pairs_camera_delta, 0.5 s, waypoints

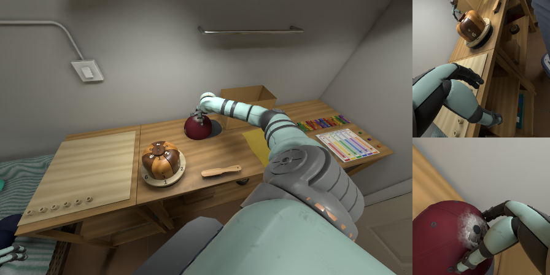R -39 -111 813, -4 65 76, -30 -73 61, 81, tips 13 -11 103, 17 89 104, 3 90 105. L -497 334 335, -4 67 74, -46 65 -61, 61, tips 13 -2 104, 17 -76 105, 3 -76 106. Base. Head -41 46. Camera 1437, 4 -67 -75

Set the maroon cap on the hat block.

R: position x=+0 y=+21 z=-11 rotation rx=-0.5 ry=-8.9 rz=-10.5 thumb thumb_x=+0 thumb_y=+0 thumb_z=+0 index index_x=+1 index_y=-4 index_z=+2 middle middle_x=+1 middle_y=-3 middle_z=+1 | L: position x=+0 y=-1 z=+1 rotation rx=-0.1 ry=+0.0 rz=+0.0 grip=-1 thumb thumb_x=+0 thumb_y=+0 thumb_z=+0 index index_x=+0 index_y=-1 index_z=+0 middle middle_x=+0 middle_y=+0 middle_z=+0 | base forward=+0 left=+0 turn_left=+0.0
